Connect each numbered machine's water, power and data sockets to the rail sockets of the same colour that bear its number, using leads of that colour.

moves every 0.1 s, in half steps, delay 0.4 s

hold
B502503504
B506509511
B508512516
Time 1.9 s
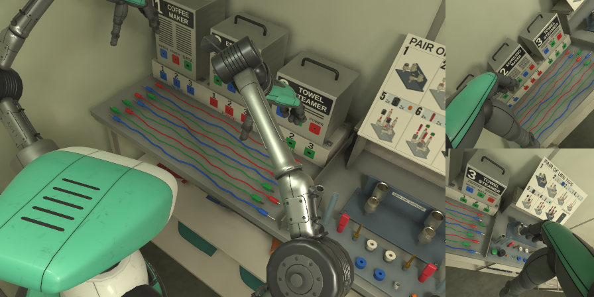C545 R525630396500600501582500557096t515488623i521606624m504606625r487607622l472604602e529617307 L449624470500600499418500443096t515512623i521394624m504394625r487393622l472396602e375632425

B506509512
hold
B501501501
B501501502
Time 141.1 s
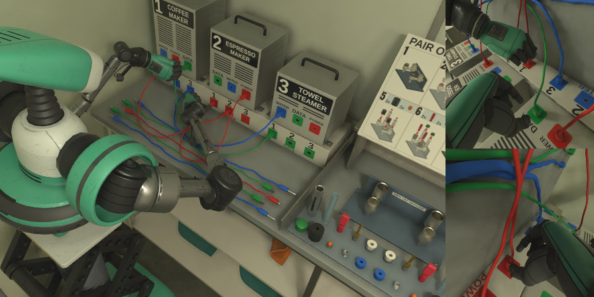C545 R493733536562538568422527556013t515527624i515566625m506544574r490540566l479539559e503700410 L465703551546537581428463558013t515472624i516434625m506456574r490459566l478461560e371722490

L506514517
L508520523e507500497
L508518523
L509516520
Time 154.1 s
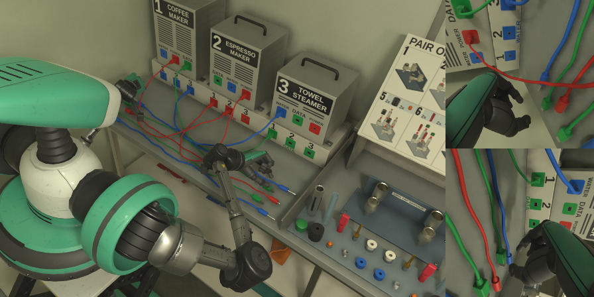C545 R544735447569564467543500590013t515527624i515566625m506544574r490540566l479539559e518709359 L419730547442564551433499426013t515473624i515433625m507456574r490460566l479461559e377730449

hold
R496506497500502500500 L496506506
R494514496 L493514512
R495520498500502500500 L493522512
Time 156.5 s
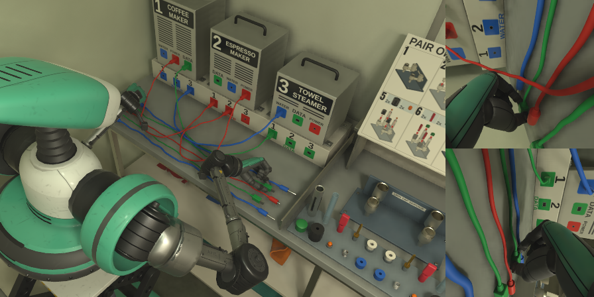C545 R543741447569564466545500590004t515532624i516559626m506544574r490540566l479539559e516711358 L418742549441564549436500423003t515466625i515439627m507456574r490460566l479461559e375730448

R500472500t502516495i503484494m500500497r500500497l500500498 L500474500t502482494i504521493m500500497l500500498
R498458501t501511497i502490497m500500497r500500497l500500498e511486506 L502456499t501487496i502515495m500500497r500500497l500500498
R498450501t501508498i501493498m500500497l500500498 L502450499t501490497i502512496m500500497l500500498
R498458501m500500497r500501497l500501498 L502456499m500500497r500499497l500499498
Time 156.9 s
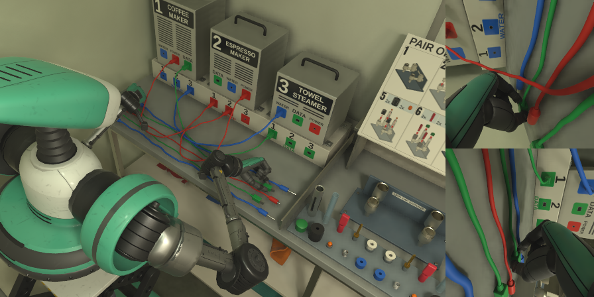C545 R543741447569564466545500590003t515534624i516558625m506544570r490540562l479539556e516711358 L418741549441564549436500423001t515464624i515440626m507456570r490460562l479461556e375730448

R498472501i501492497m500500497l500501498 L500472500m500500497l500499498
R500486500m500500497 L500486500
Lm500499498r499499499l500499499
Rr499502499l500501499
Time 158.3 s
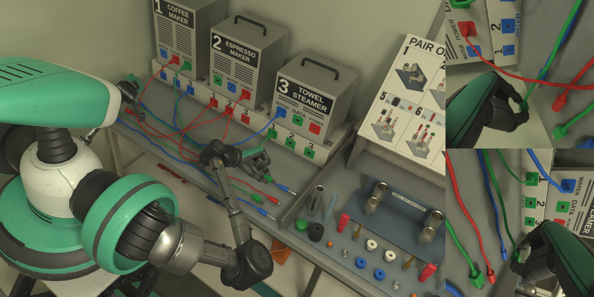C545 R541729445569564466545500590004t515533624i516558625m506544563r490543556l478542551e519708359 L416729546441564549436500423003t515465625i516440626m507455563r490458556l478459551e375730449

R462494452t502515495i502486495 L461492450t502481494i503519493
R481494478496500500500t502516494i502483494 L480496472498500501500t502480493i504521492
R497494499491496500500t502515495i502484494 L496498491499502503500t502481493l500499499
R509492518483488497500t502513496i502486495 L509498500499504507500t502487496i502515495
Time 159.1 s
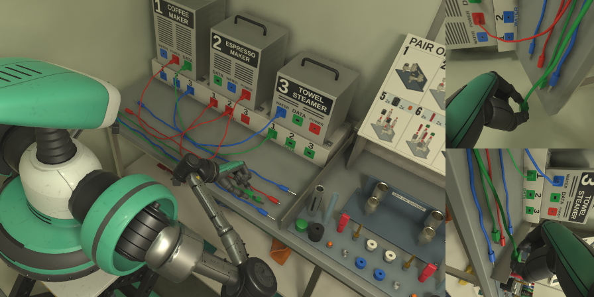C545 R525723426569563466543501590003t515534624i516558625m506545563r490543556l478542551e520707347 L400723525441564549436500423002t514464625i518440627m507455563r490457556l478458551e361733433

R520484533472476493500t501513496i502487495m500500501 L530486508500512518500
R520486533472476493500t502515495i503486495 L530488508500512518500
R518490534471476494500t502517494i503485494 L529488506499512516500
R520496533471476494500t502519493i503483493 L530488508497514517500
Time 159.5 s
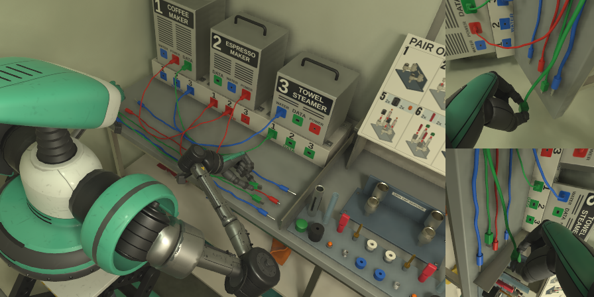C545 R528720432577554465530517594004t515533624i516559626m506545562r490543556l478542551e522705353 L404722526439559552432493427003t515465625i516440626m507455563r490457556l478458551e362732437

R520502533471476494500 L530486508498514519500
R520508533472476493500 L530488508500514518500
R521508534472476493500 L531488505499514516500
R521510534471476494500 L529488506497512517500
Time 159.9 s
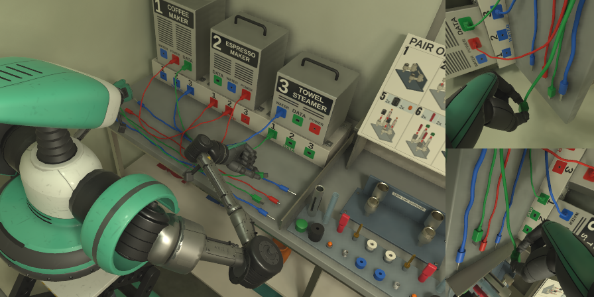C545 R533717439584543469516536592003t515534624i517558625m506545563r490543556l478542551e524702359 L410719528436552557427484433003t515465625i516440626m507455563r490457556l478458551e365731444

R522508534471476496500 L530486508499512516500
R520508533473476495500 L530486508500514518500
R522508532472476493500 L530486508500514518500
R522510532471476494500 L529488506497512517500
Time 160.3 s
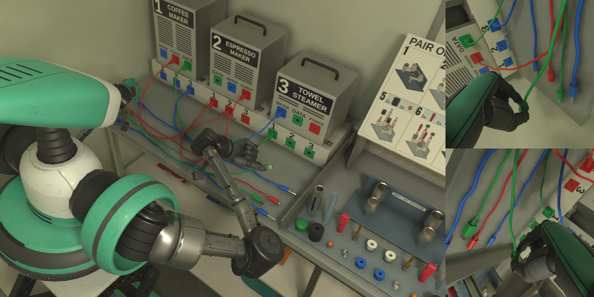C545 R537717446591533475503554584003t515534624i517558625m506545563r490543556l478542551e525699363 L416716529436544563424474441003t515465625i516440626m507455563r490457556l478458551e368729449

R522508534471476494500 L529488506497512517500
R520508533471476496500 L530488508499514516500
R520508533473476495500 L528486509500514518500
R520508533472476493500t503517494i502482493 L528486507500514518500
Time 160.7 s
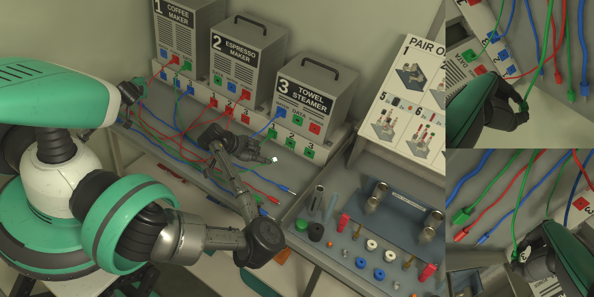C545 R542719453596525485493570571003t515534624i517558625m506545563r490543556l478542551e525697368 L423713531437537568423463448003t515465625i516440626m507455563r490457556l478458551e371727455

R523508531471476494500 L529486506498512519500
R522508534471476494500 L530488508497512517500
R522508534471476494500 L530488508499514516500
R522508532472476493500t501518494 L528488507499514516500
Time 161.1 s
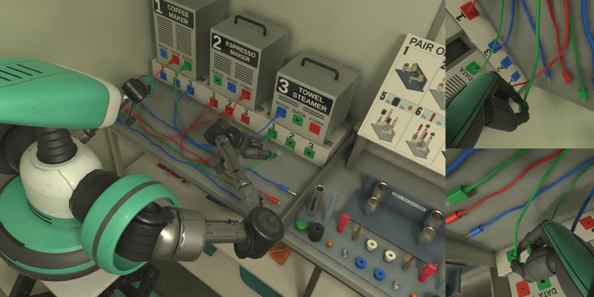C545 R546721461598519497486584553003t515534624i517558625m506545563r490543556l478542551e525694373 L429711533439530574423453456003t515465625i516440626m507455563r490457556l478458551e375724460

R522512527473476495500 L528486507498514519500
R521518526473476495500 L529486506498512519500
R520522524471478496500t502516495i503483494 L530488508500512518500
R521526521473480495500t501511497i502488496m500500499 L528488509499514516500
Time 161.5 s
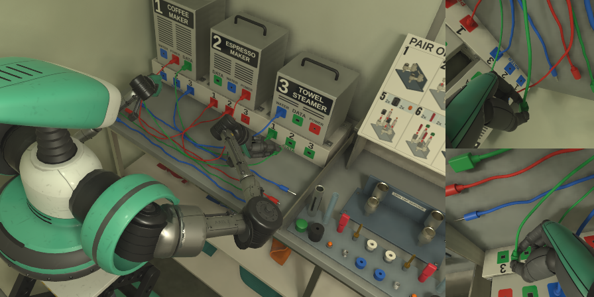C545 R551722468598515510483593531003t516534624i516558625m506545563r490543556l478542551e524691379 L435708535443523579426443463003t515465625i516440626m507455563r490457556l478458551e379722464

R520528524478482495500t501508498i502491497 L526486508499514516500
R520528524485486496500 L523488507498510514500t500489496
R519528526492492497500i501491497m500500501 L520490504499508512500
R518524520497496499500 L514494502499506507500
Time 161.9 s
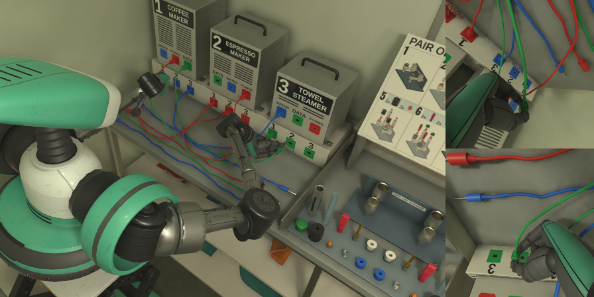C545 R555726474596514523483598509003t515534624i516558625m506545563r490543556l478542551e523689383 L442705536447517583432433470003t515465625i516440626m507455563r490457556l478458551e384718467

R511516515t501510497i501490497 L510496502500506504500
R505508506t501509497i501491497
hold
hold
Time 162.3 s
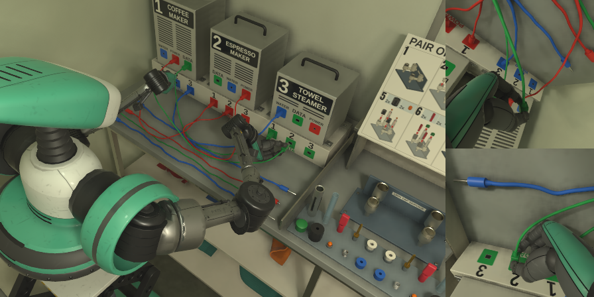C545 R559732479594514530486599496004t515533624i516558625m506545562r490543556l478542551e520689388 L447703538452512587437426476003t515465625i516440626m507455563r490457556l478458551e387716470

hold
hold
R502502504498502501500
R503504505497502504500
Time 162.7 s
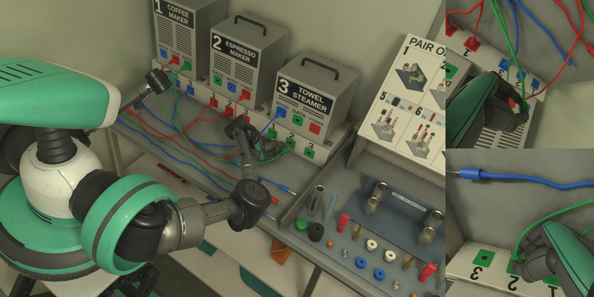C545 R561734481594515531486599496004t515533624i516558625m507545563r490543556l478542551e519690390 L448702538455511588438425478003t514465624i516440626m507455563r490457556l478458551e387715470

hold
hold
R501500502 L500498500499500503500
hold
L500500500500500500500
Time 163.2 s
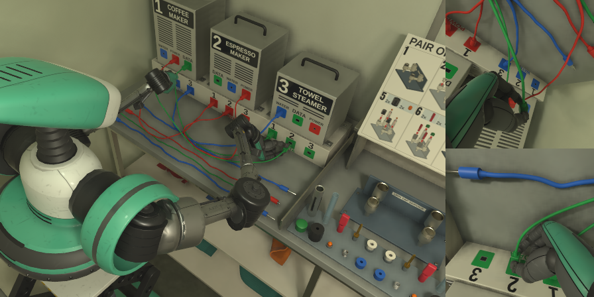C545 R561735482594517530484599495004t515533624i516558625m507545563r490543556l478542551e518690391 L448702538454511588438425478003t514465624i516440626m507455563r490457556l478458551e387715470

hold
L500500500
hold
R503500501
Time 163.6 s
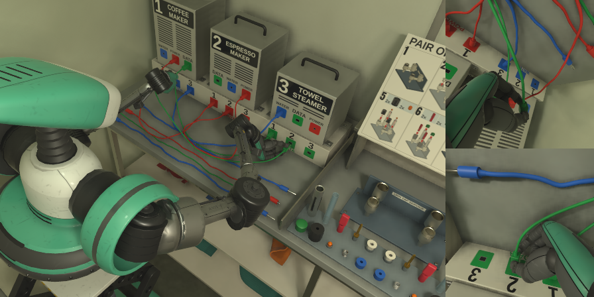C545 R561735482594517531484599495004t515533624i516558625m507545563r490543556l478542551e518690391 L448702538454511588439424478003t514465624i516440626m507455563r490457556l478458551e388715471

R504500505
R505500506
R506498508
R507498510
R508500512t501511497i502489496
R507500510t501513497i502487496
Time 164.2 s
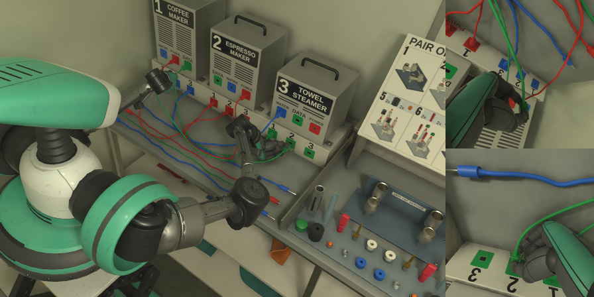C545 R561735482594517531484599495004t515533624i516558625m507545563r490543556l478542551e518690391 L448702538454511588438425478003t514465624i516440626m507455563r490457556l478458551e388715470

R507498510t501515496i502486495
Rt502516495i503484494
R506500508t501518494i503481493
Rt502518493
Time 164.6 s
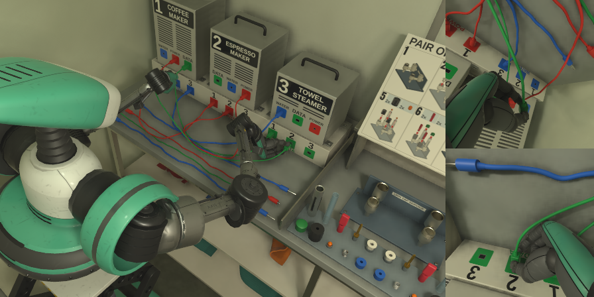C545 R562735484594517531484599494004t515533624i516558625m507545563r490543556l478542551e517689393 L448702538454511588438425478003t514465624i516440626m507455563r490457556l478458551e388715470

R504500505503502501500
hold
hold
R504498503502492499500
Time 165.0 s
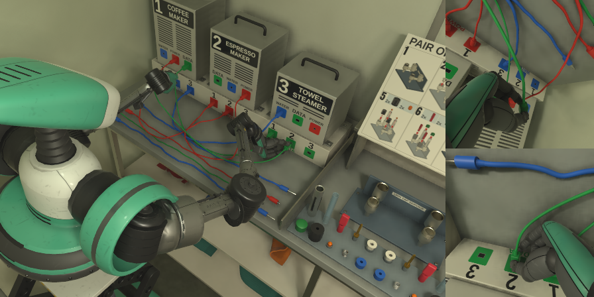C545 R563735485594517531484599494003t515534624i516558626m507545563r490543556l478542551e516689394 L448702538454511588438425478003t514465624i516440626m507455563r490457556l478458551e388715470

R505500502503482501500e520494473
R506500499504478503500
R504500498504478503500
R503500501503486501500
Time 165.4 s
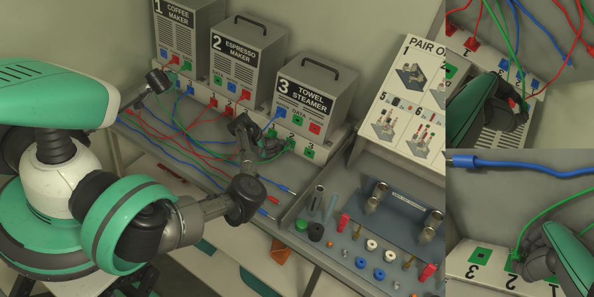C545 R563735485594517531484599495003t515534624i516559626m507545563r490543556l478542551e517689394 L448702538454511588438425478003t514465624i516440626m507455563r490457556l478458551e388715470

hold
hold
hold
R505500506498500501500t502521492i504477490
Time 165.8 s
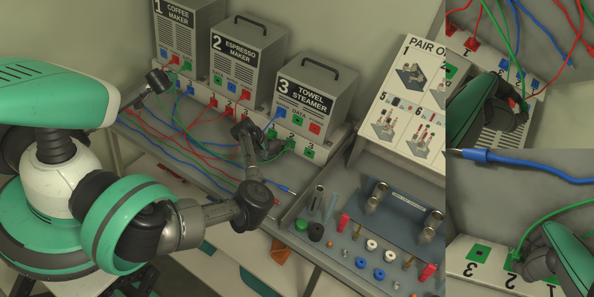C545 R563735485588517544484599495002t515535624i516559626m507545563r490543556l478541551e521689387 L448702538454511588438425478003t514465624i516440626m507455563r490457556l478458551e387715470

R508498512496502502500t503527489i506471486
R510496513496504502500t503528488i505470485
R514498516495504503500
R515498517495504504500
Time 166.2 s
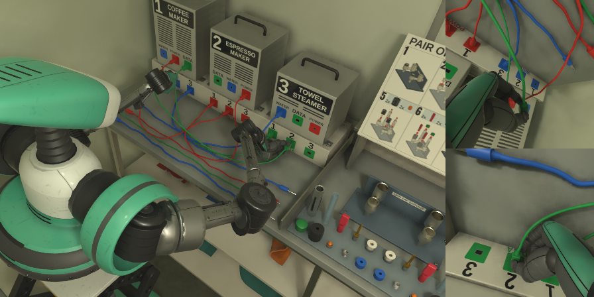C545 R563735485587516546484599495002t515535624i516559626m507545563r490543556l478541551e522689386 L448702538454511588438425478003t514465624i516440626m507455563r490457556l478458551e387715470

R517496517
R515498513498502501500
hold
hold
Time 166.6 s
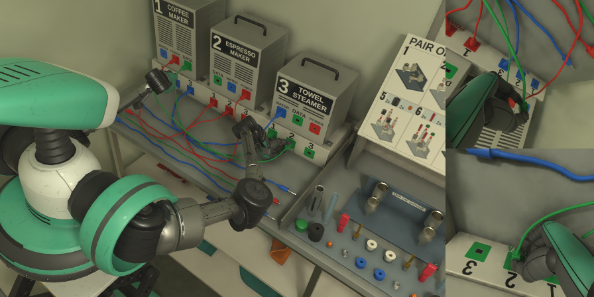C545 R564735486588519543482598492002t516535624i516559626m507545563r490543556l478541551e520688389 L448702538454511588438425478003t514465624i516440626m507455563r490457556l478458551e387715470

hold
R504498500
R497498493
R495498494
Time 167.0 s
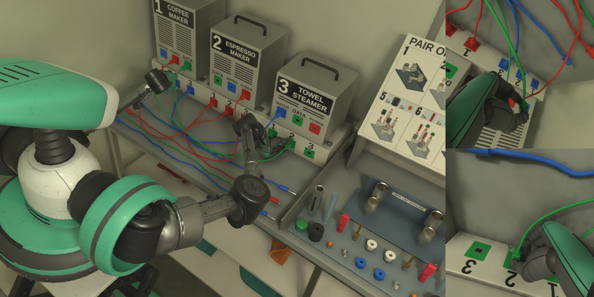C545 R564735486589521541482598491001t516536623i516559626m507545563r490543556l478541551e519688391 L448702538454511588438425477003t514465624i516440626m507455563r490457556l478458551e387715470

hold
R496498495t502521492i504476490m500500499
Rt502517494i503480492r500501499
Rt502520493i504477491
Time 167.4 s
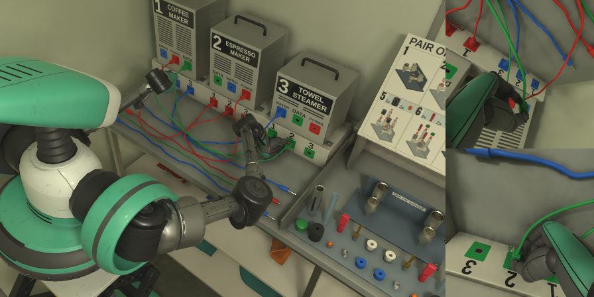C545 R564735486589520542482598491002t515536624i516559626m507545563r490543556l478541551e520688390 L448702539454511588438425478003t514465624i516440626m507455563r490457556l478458551e387715470

Ri504477490r500501500
Rt502513496i503485494m500500502r500498502l500499501
Rt501500499i499499498m500499505r500499505l501498506
Rt499493500i497506499m500499508r500498509l501498505
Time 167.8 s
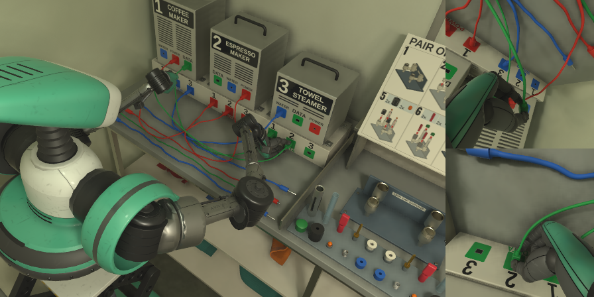C545 R564735486589520542482598491002t515535624i516559626m507545562r490543556l478541551e520688390 L448702539454511588438425478003t514465624i516440626m507455563r490457556l478458551e388715470

Rt500492500i498507499l501499504
Rt500493501i498507500l500500503
Rt500497500i499503500m500500502r500500502l501500504
Rt500500501m500500502r500499501l501500504
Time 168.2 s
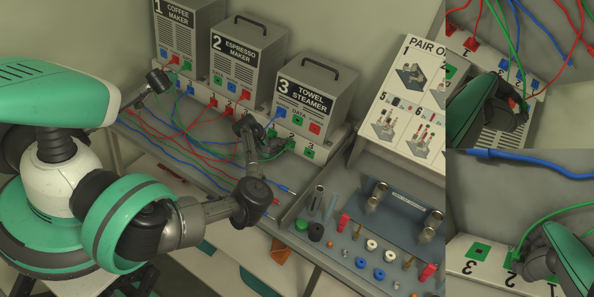C545 R564735486589520542482598491004t515534624i516561625m507544566r490542559l478540554e520688390 L448702539454511588438425478003t514465624i516440626m507455563r490457556l478458551e387715470

R498500501t500501500i500499500m500500502l501500504
R493498499m500500502
R486494493
R473486486m500500502
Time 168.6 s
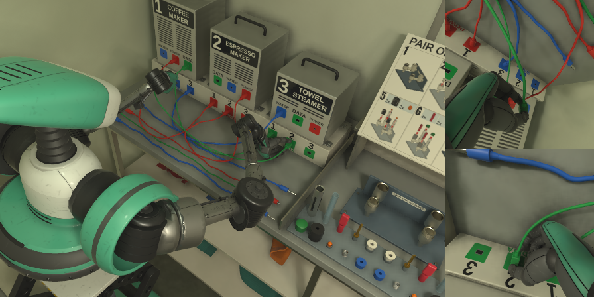C545 R563735485589520542482598491014t515526624i515567625m507544571r490541566l479539559e520688389 L448702538454511588438425478003t514465624i516440626m507455563r490457556l478458551e387715470

R464476479500502500500 Lt502490498i502513496
R459466475503504501500
R458460471506506504500l500500499
R462458471513510509500l500500498 Lt501489497i502512496
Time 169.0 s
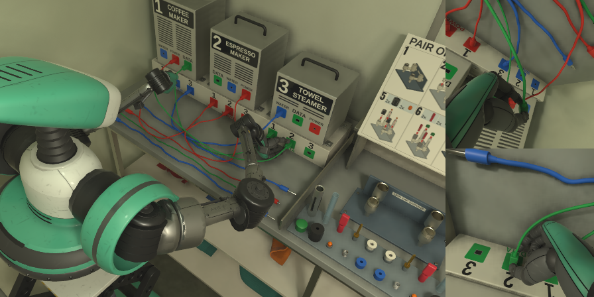C545 R561734484589520541481598491013t515527624i515567625m507544573r490540566l479539562e520688389 L448702539454511588438425478003t514465624i516440626m507455563r490457556l478458551e387715470

R468460473521516512500
R473462475526520514500
R476462476529520515500
R476462476529520515500
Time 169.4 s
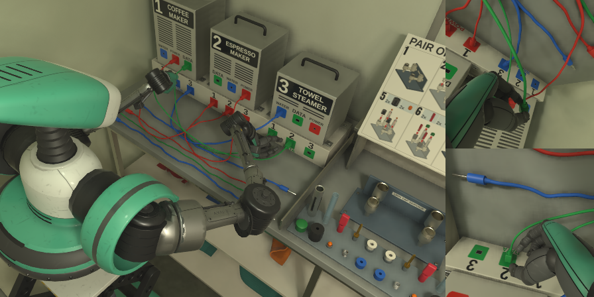C545 R553727479589521540479598495013t515528624i515567625m507544574r490540566l479539561e524687384 L448702539454511588438425478003t515466625i516441626m507455563r490457556l478458551e387715470

R474462477527520516500
R474462477528520518500
R476462476530520517500
R475462474530520517500
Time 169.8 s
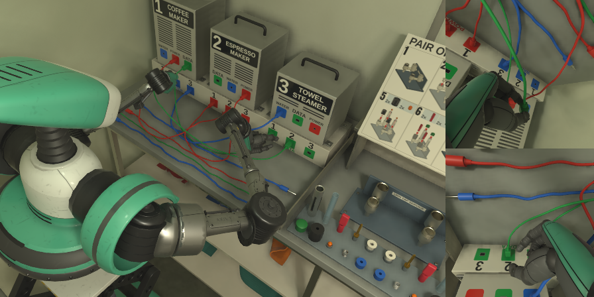C545 R548719474592523532470594517013t515528624i515567625m507544574r490540566l479539560e526688378 L448702539454511588438425478003t515466625i516441626m507455563r490457556l478458551e387715470

R475462474527520516500
R472464478527520516500
R470470483529522515500
R463474491529522515500
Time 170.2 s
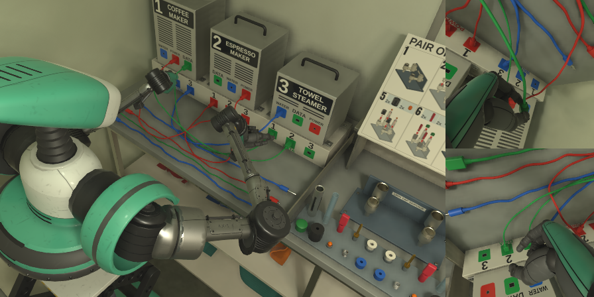C545 R542712469592529525463584540013t515528624i515567625m507544574r490540566l479539560e528688372 L448702539454511588438425478003t515466625i516441626m507455563r490457556l478458551e387715470

R456480496527520516500
R452484501528518518500e494510505
R452486501530520517500
R452486501529520515500
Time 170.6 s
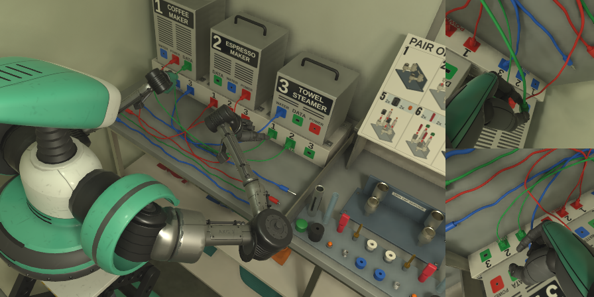C545 R536705464592535518462569562013t515528624i515567625m507544574r490540566l479539560e528690368 L448702538454511588438425478003t515466625i516441626m507455563r490457556l478458551e387715470

R452486501527520516500
R453486502527520516500
R459488502525518515500
R468490502519512509500
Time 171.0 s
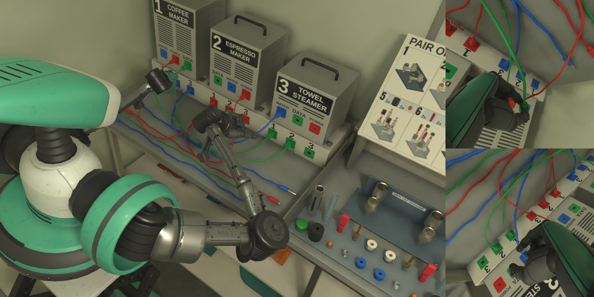C545 R527702464589543513464550579013t515528624i515567625m507544574r490540566l479539560e527692369 L448702539454511588438425478003t515466625i516441626m507455563r490457556l478458551e387715470

R479494499511508506500
R491498500
hold
R500500500500500500500
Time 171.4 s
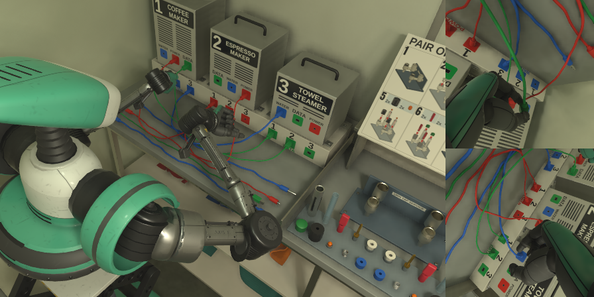C545 R517700464586550511471530591013t515528624i515567625m507544574r490540566l479539560e524696372 L448702539454511588438425478003t515466625i516441626m507455563r490457556l478458551e387715470

hold
B500498500
B500490500
B500476500
B500462500
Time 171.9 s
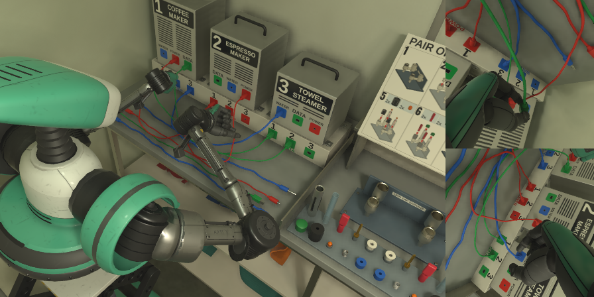C545 R516700464585551510473526593013t515528624i515567625m507544574r490540566l479539560e523698373 L448702539454511588438425478003t515466625i516441626m507455563r490457556l478458551e387715470

B501452499
B501449499
B500452499
B500462500
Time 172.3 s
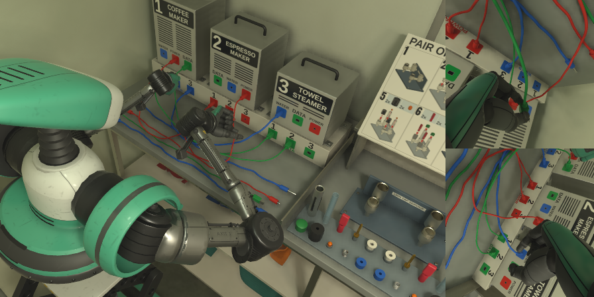C545 R519699462586551510473527592013t515528624i515567625m507544574r490540566l479539560e526698370 L451703536454512588438425478003t515466625i516441626m507455563r490457556l478458551e391715468

B500476500
hold
hold
hold
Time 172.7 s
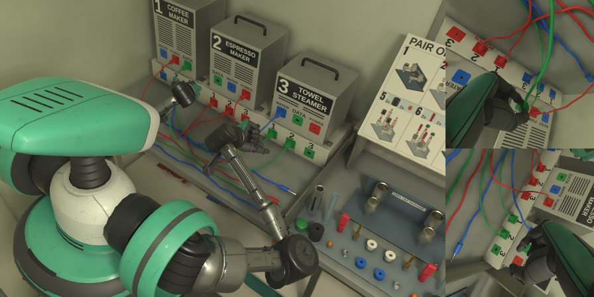C545 R538700447585552510473526593013t515528624i515567625m507544574r490540566l479539560e542698358 L470702522455511588438424478003t515466625i516441626m507455563r490457556l478458551e407715456

hold
hold
hold
hold
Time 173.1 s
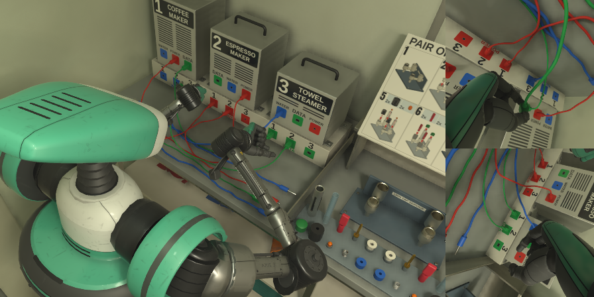C545 R539700446585551510473526593013t515528624i515567625m507544574r490540566l479539560e547698354 L472702520455511588438425478003t515466625i516441626m507455563r490457556l478458551e411715452

hold
hold
hold
L502492495500502504500
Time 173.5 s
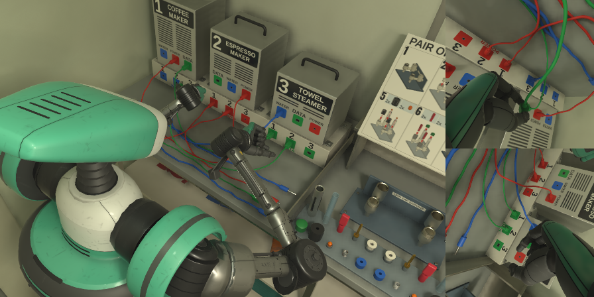C545 R540700445585551510473526593013t515528624i515567625m507544574r490540566l479539560e546698354 L472702520455511588438425478003t515466625i516441626m507455563r490457556l478458551e411715452

L505484491500506509500
L507474486499512516500
L511472486498516523500
L520480491498520528500
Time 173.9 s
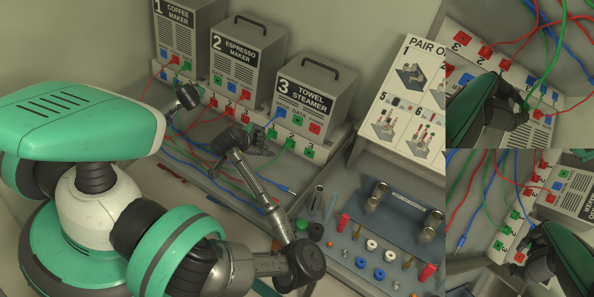C545 R539700445585551510473527593013t515528624i515567625m507544574r490540566l479539560e546698354 L472702520455511588438425478003t515466625i516441626m507455563r490457556l478458551e411715452

L529496502498520528500t501488496i501511496
L538512511498520528500
L543524515498520528500t501487496i501512496
L544528519497522530500t501486496i502515495
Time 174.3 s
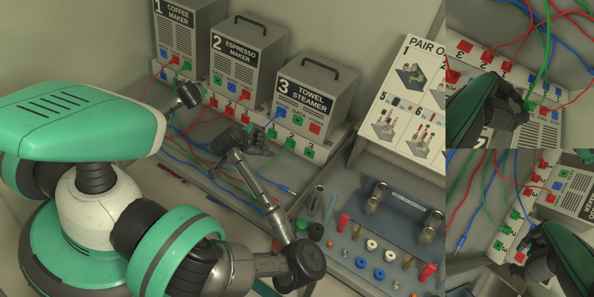C545 R539700445585551510473527593013t515528624i515567625m507544574r490540566l479539560e546698354 L474697518462507592447417484003t515466625i516441626m507455563r490457556l478458551e412713454

L543526520497522530500t502484495i503517494
L540524523498520528500t502482494i503518493
L534522526497520526500t502481493i503520492
L532520531497520526500t503479492i504522491
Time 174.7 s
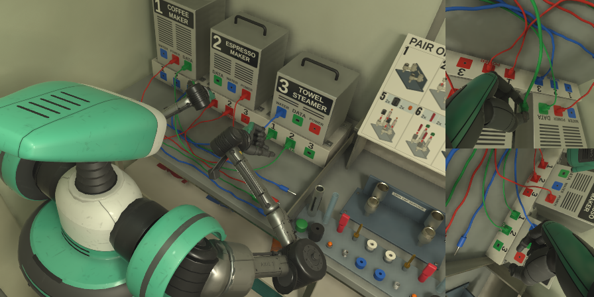C545 R539700445585551510473527593013t515528624i515567625m507544574r490540566l479539560e546698354 L483700520475501597463407492003t515465625i515440626m507455563r490457556l478458551e415710456

L530516535498518523500t502479492
L527516534498514519500
L523516531499510512500
L517510523499506507500
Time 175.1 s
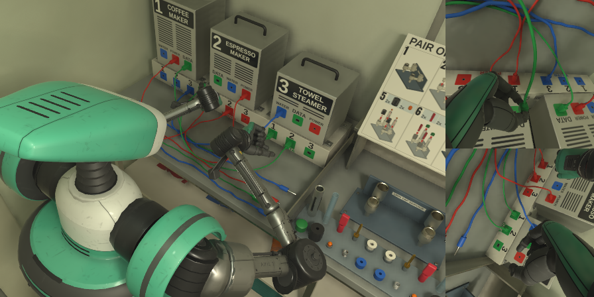C545 R539700445585551510473526593013t515528624i515567625m507544574r490540566l479539560e546698354 L491705525489500599482402497002t515465625i515441626m507455563r490457556l478458551e419706457

L511506515
L505502506t503482494i502519493
Lt503488497i501514496
Lt502490497i500512496
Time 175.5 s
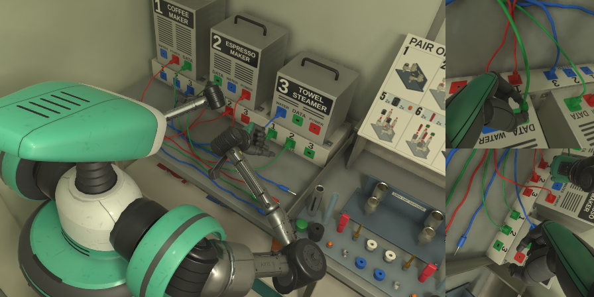C545 R539700445585551510473526593013t515528624i515567625m507544574r490540566l479539560e546698354 L497708532497499600494400499002t514464625i517441626m507455563r490457556l478458551e423702459

hold
Lt502489497
hold
L502500504498502496500
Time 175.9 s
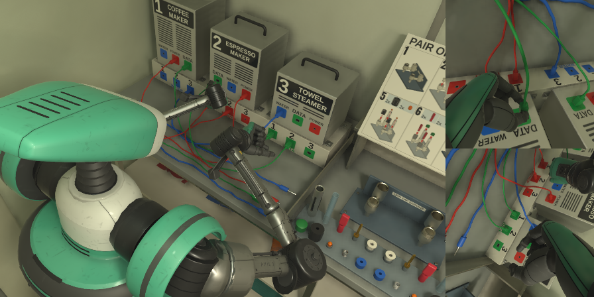C545 R539700445585551510473526593013t515528624i515567625m507544574r490540566l479539560e546698354 L498709533498500600495400500002t515465625i517440627m507455563r490457556l478458551e425701459

L506498508495506489500
L508498512493506486500
L510498511495504489500
L510500511
